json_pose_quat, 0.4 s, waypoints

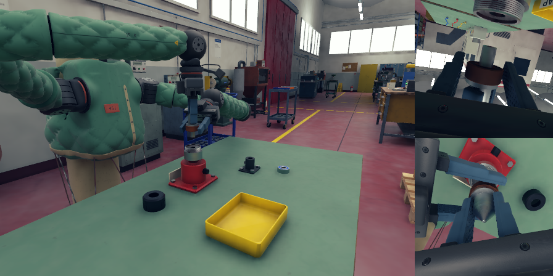R 695 -131 212, 0 0 -100, 74 -68 0, 25. L 694 -138 181, 24 -91 -34, 97 25 0, 49. Base. Camera 1147 -707 337, -55 80 -25, 82 57 -1
{"right": {"position": [0.695, -0.131, 0.212], "rotation": [0.000, 0.916, 0.402, 0.001], "gripper": 0.025}, "left": {"position": [0.694, -0.138, 0.181], "rotation": [0.456, 0.500, 0.647, -0.351], "gripper": 0.049}, "base": [0.000, 0.000, 0.000]}

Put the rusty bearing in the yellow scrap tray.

{"right": {"position": [0.695, -0.131, 0.213], "rotation": [0.001, 0.915, 0.402, 0.002], "gripper": 0.012}, "left": {"position": [0.695, -0.138, 0.180], "rotation": [0.456, 0.499, 0.649, -0.351], "gripper": 0.028}}
